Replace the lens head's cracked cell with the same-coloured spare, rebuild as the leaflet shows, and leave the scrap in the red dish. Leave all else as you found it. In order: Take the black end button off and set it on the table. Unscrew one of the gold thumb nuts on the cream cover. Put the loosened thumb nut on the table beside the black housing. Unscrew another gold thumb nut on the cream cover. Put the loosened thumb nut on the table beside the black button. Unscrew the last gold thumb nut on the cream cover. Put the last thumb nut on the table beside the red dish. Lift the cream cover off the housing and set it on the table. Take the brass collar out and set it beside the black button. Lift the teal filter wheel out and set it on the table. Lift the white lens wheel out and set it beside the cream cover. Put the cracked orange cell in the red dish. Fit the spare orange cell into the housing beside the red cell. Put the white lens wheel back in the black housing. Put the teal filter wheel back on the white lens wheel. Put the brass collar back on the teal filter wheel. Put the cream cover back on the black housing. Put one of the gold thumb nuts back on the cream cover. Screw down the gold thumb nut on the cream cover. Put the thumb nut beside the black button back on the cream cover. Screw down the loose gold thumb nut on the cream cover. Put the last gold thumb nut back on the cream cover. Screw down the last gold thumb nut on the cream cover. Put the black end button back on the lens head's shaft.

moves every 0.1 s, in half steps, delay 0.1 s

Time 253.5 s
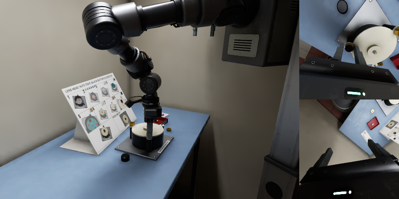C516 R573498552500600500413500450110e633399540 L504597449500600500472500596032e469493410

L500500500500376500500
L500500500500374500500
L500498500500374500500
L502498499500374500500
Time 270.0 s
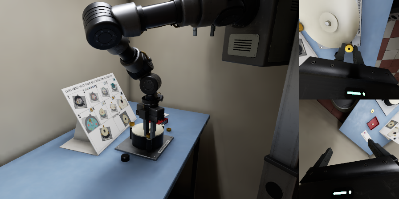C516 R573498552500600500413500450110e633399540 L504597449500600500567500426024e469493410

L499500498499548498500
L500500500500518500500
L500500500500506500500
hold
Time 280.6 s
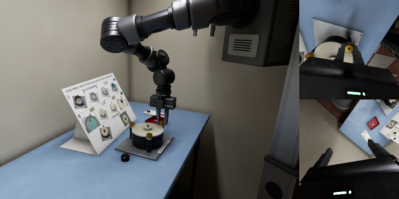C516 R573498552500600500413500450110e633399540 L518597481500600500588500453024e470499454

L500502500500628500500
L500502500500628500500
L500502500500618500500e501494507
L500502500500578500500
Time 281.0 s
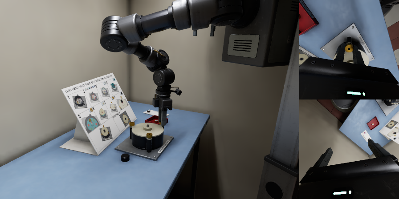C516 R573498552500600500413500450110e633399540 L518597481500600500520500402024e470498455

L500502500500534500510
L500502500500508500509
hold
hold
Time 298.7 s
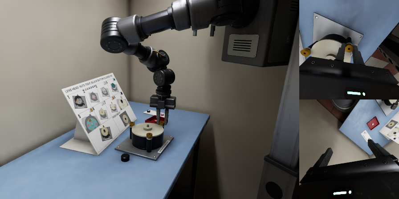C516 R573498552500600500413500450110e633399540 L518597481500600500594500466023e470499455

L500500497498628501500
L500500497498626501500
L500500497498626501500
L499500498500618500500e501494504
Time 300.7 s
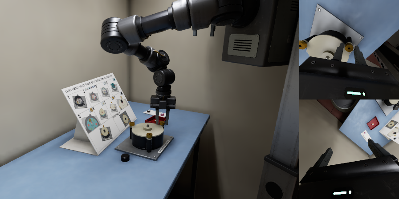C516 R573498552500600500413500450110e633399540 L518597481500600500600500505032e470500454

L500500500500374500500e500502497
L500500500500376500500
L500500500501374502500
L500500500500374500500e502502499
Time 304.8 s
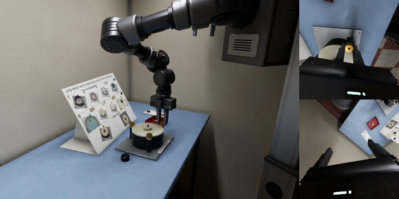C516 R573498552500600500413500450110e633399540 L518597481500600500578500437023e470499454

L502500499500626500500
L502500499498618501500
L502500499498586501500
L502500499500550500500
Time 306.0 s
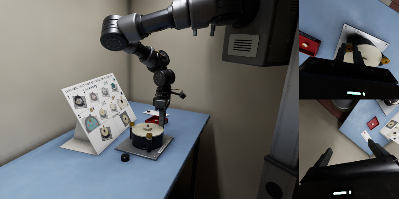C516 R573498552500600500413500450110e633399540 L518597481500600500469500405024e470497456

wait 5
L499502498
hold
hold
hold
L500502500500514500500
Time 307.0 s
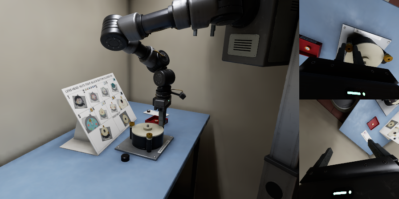C516 R573498552500600500413500450110e633399540 L518597481500600500466500406024e470497456

L500502500500528500500
L500502500500524500500
hold
hold
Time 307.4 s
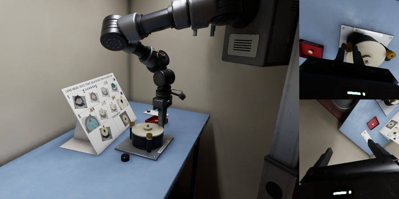C516 R573498552500600500413500450110e633399540 L518597481500600500456500410024e470497456

L500500500500504500511
hold
hold
hold
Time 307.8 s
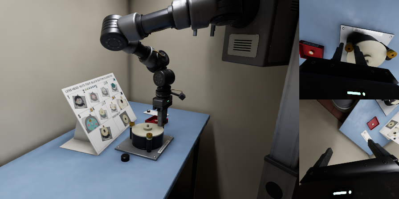C516 R573498552500600500413500450110e633399540 L518597481500600500454500411034e470497456

hold
hold
L497482497500496500500
L492466491500488500500
L477460473500460500500
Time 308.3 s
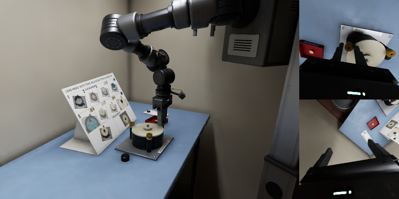C516 R573498552500600500413500450110e633399540 L518595480500600500455500411034e470497456

L460468453500426500518
L443484433500398500500
L436498421500384500500
L432506416500378500500
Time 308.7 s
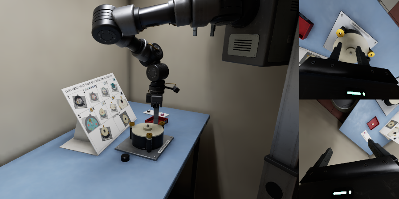C516 R573498552500600500413500450110e633399540 L509590470500600500508500400051e466491441

L430506418500376500500e505472367
L429504419500376500500e516470376
L430506420500376500500e521472380
L431514419500376500500e527480396
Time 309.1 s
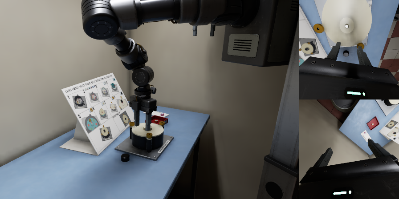C516 R572498552500600500413500450110e633399540 L495591454500600500581500441052e467486415

L433526421500380500500e525482416
L444548434500402500500
L460564453501430502500
L479564476500462503500
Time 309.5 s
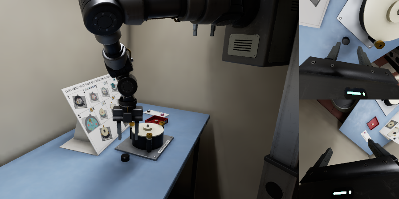C516 R573498552500600500413500450110e633399540 L482600438500600500598500518052e472484398

L492550491498482501500
L497526500
hold
hold
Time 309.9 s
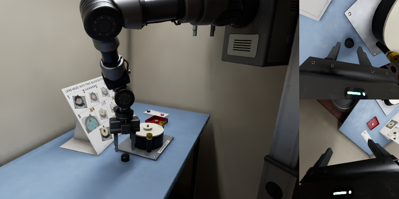C516 R572498552500600500413500450110e633399540 L481607437500600499597500526052e471487402

hold
hold
hold
hold
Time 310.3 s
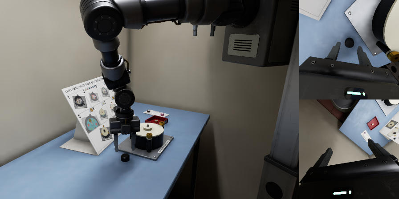C516 R573498552500600500413500450110e633399540 L481607437500600499597500526052e471487401

L502522499
L503542497
L503548497
L500540500
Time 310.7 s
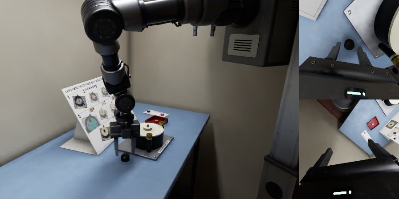C516 R573498552500600500413500450110e633399540 L481612437500600499597500526052e470489404

L500524500
hold
hold
hold
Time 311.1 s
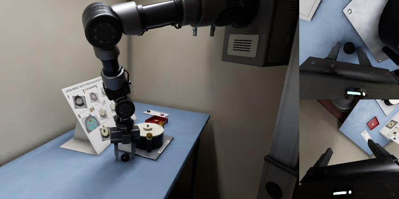C516 R572498552500600500413500450110e633399540 L481617437500600499597500526052e470492407

L500498500500500500460
L500500500502500499460
L500500500502500499460
L500500500500500500500
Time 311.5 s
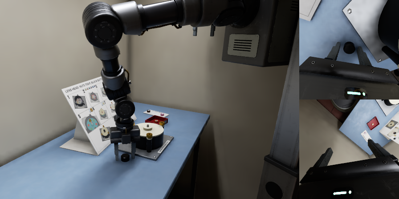C516 R573498552500600500413500450110e633399540 L481616437500600500597500526045e470492407

L500500500498500501462
hold
hold
hold
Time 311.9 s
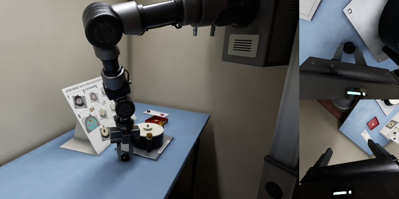C516 R573498552500600500413500450110e633399540 L481616437500600499597500526033e470492407

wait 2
L501480502
L503460503
L508434512
L518420527
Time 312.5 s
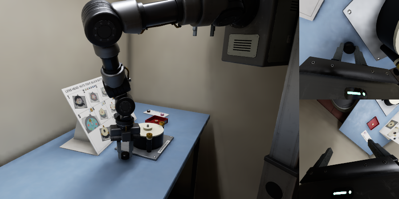C516 R572498552500600500413500450110e633399540 L481613437500600499597500526033e470490405

L537418553
L553426578
L563438599
L566452606
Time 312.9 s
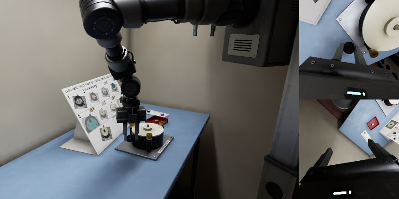C516 R573498552500600500413500450110e633399540 L489595449500600500597500526033e469486408

L562464597500500500500
L553472581
L536496551
L522516529
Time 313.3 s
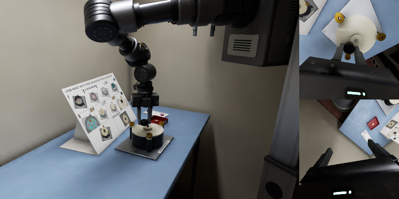C516 R572498553500600500413500450110e633399540 L499589465500600500597500526033e466489424

L509528511
L503524503
L500514500
L500504500
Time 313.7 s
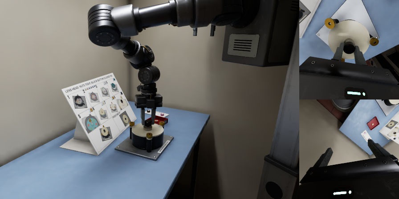C516 R573498552500600500413500450110e633399540 L502593469500600500597500526033e466492430

hold
hold
hold
L500506500
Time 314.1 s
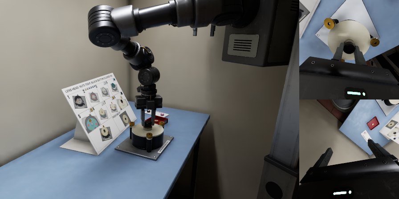C516 R573498552500600500413500450110e633399540 L502594469500600500597500526033e466493430

L500510500
L500514500
L500514500e500502506
hold
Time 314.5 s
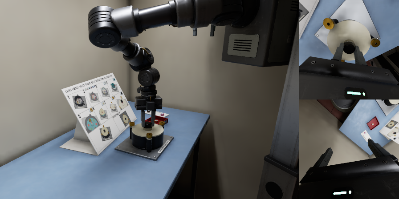C516 R573498552500600500413500450110e633399540 L502595469500600500597500526033e467493430

L500512500
L500504500
L500496500
L500494500
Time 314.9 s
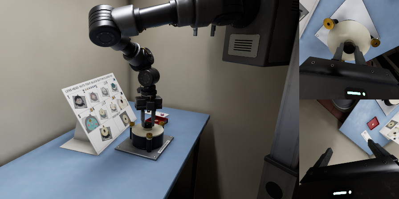C516 R573498552500600500413500450110e633399540 L502595469500600500597500526033e466493431

hold
hold
hold
hold
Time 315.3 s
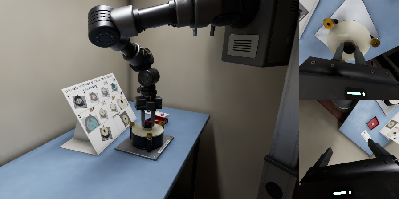C516 R572498552500600500413500450110e633399540 L502595469500600500597500526033e466493431

L500496500
L500498500500500500514
hold
hold
hold
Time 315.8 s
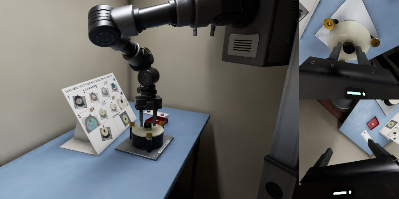C516 R573498552500600500413500450110e633399540 L502594469500600500597500526047e466492430

hold
L500486500
L502466499
L499442496
L491426487
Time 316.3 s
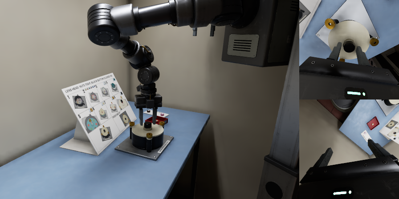C516 R572498552500600500413500450110e633399540 L502591469500600500597500526047e466491430

L470422465
L452430444498500501540
L445444432498500501540
L447458435500500500540
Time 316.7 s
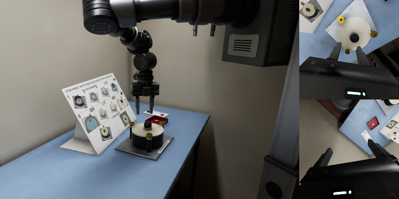C516 R573498553500600500413500450110e633399540 L497577463500600500597500526047e466482417

L459470448499500498540
L473480468499500498540
L486490486498500501532
hold
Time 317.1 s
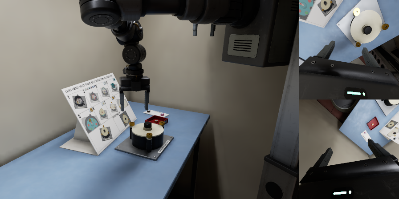C516 R572498552500600500413500450110e633399540 L488570452500600500597500526092e471478400

L500500500500500500500
hold
hold
hold
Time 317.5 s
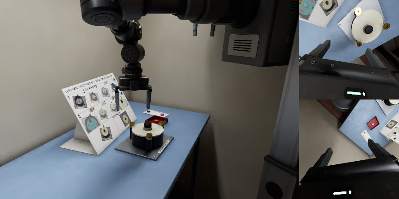C516 R573498552500600500413500450110e633399540 L488570452500600500597500526110e471478398

hold
hold
hold
hold
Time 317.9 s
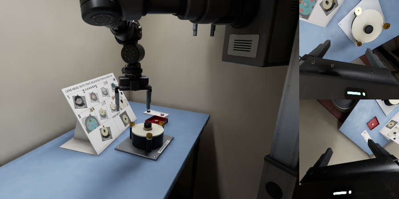C516 R573498552500600500413500450110e633399540 L488570452500600500597500526110e471478398

hold
hold
hold
hold
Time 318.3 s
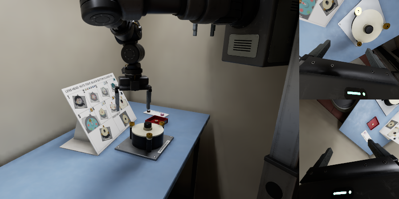C516 R573498552500600500413500450110e633399540 L488570452500600500597500526110e471478398

hold
hold
hold
hold
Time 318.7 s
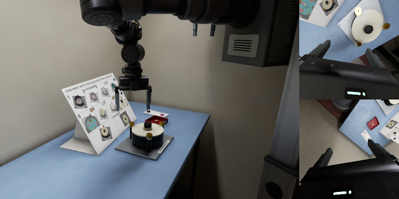C516 R573498552500600500413500450110e633399540 L488570452500600500597500526110e471478398

hold
hold
hold
hold
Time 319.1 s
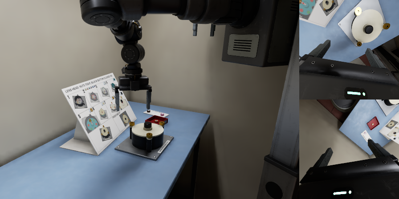C516 R573498552500600500413500450110e633399540 L488570452500600500597500526110e471478398

done
